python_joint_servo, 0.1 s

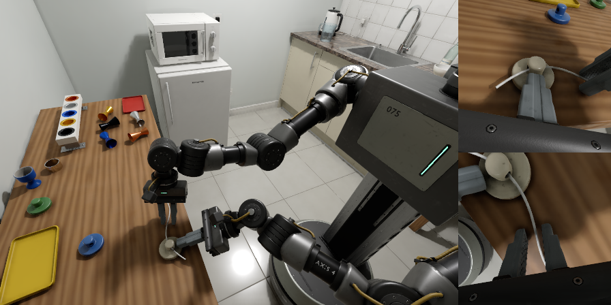R joints 62 -9 13 48 13 -101 101, 742 -166 16, 13 32 -94, 93 -38 0, 19. L joints 62 3 -81 75 3 -60 -107, 724 -78 26, 89 -21 -40, -23 -97 0, 0. Torso joints 673. Camera 746 205 595, -34 -66 -67, -91 41 5
right.servo_j([1.077, -0.162, 0.227, 0.842, 0.220, -1.770, 1.761])
right.gripper.move(0.019)
left.servo_j([1.082, 0.045, -1.414, 1.305, 0.046, -1.042, -1.869])
left.gripper.move(0.000)
torso.move(0.673)

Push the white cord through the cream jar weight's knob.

right.servo_j([1.084, -0.160, 0.231, 0.824, 0.219, -1.765, 1.761])
left.servo_j([1.078, 0.042, -1.409, 1.294, 0.036, -1.035, -1.868])
